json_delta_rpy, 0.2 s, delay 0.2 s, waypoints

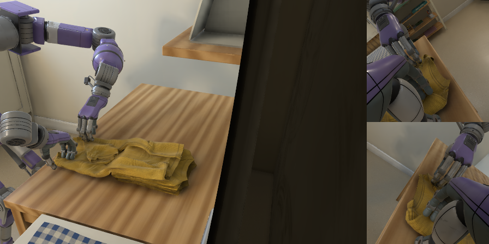R 516 -143 26, 0 10 -99, -3 99 10, 35, tips 15 22 124, 21 72 125, 4 72 125, -12 73 122. L 501 20 26, 1 -11 -99, -9 99 -11, 36, tips 15 -21 124, 21 -72 125, 4 -72 125, -13 -73 121. Base. Camera 1141 -693 592, -32 81 -49, 92 39 3

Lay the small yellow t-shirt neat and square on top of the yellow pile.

{"right": {"position": {"x": 0.4, "y": 0.3, "z": -8.9}, "thumb": {"thumb_x": 0.1, "thumb_y": -0.3, "thumb_z": 0.0}, "index": {"index_x": 0.0, "index_y": -0.8, "index_z": 0.1}, "middle": {"middle_x": 0.0, "middle_y": -0.8, "middle_z": -0.6}, "ring": {"ring_x": 0.0, "ring_y": -0.1, "ring_z": 0.0}}, "left": {"position": {"x": -0.2, "y": 0.3, "z": -9.1}, "rotation": {"roll": 0.0, "pitch": 0.0, "yaw": 0.1}, "thumb": {"thumb_x": 0.1, "thumb_y": 0.2, "thumb_z": 0.0}, "index": {"index_x": 0.0, "index_y": -0.3, "index_z": 0.0}, "middle": {"middle_x": -0.3, "middle_y": -0.2, "middle_z": 0.0}}, "base": {"forward": 0.2, "left": 0.1, "turn_left": 0.0}}
